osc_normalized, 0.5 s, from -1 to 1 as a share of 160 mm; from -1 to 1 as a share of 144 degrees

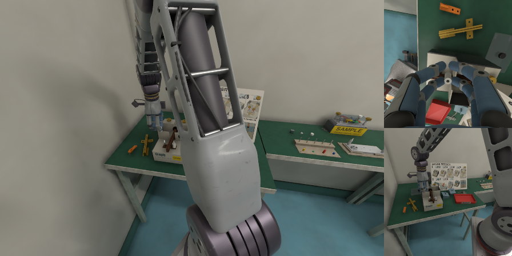R 764 -208 969, 1 1 -100, 65 -76 0, 3, tips 18 -10 145, 18 9 144, -18 13 146, -18 -14 146. Base. Head -50 37. Camera 270 123 1388, 51 -62 -60, -77 -64 0

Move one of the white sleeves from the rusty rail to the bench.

[0.530, -0.224, -0.240, 0.002, 0.003, -0.061, 0.91, 0.000, -0.031, 0.017, 0.000, 0.040, 0.015, 0.000, 0.044, 0.019, 0.000, -0.045, 0.017, 0.000, 0.000, 0.000, 0.000, 0.000]
